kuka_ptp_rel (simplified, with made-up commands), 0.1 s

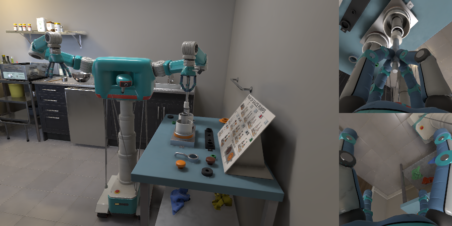R joints 83 90 -51 124 117 -103 -32, 328 -333 338, 0 0 -100, 0 100 0, 126, tips 0 -73 123, 72 0 123, 0 72 123, -72 0 123. L joints 75 82 -53 87 -82 106 17, 460 456 309, 0 1 -100, 99 -14 0, 6, tips 0 10 122, 10 0 123, 0 -10 123, -10 0 122. Torso joints 510. Base. Camera 1527 390 500, -96 -2 -29, -4 100 4

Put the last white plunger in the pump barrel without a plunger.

R: PTP_REL {A1 -0.06, A2 0.11, A3 0.01, A4 0.02, A5 0.01, A6 0.04, A7 -0.10}
L: PTP_REL {A1 -0.09, A2 0.05, A3 0.04, A4 0.55, A5 0.11, A6 -0.11, A7 0.49}
L: GRIP(0.0)
